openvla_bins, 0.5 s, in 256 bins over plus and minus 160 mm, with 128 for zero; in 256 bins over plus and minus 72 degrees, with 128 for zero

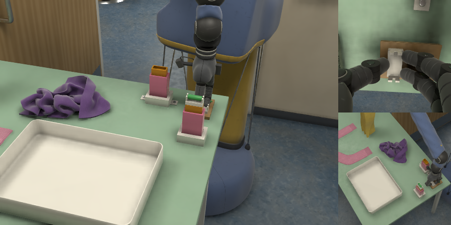R 99 -24 1326, -3 80 60, 25 -57 78, 17, tips 0 -19 176, 15 20 178, -15 20 178. Camera 803, 2 -80 -60

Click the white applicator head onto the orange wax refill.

128 111 116 128 128 129 0 128 128 128 128 127 128 128 127 128
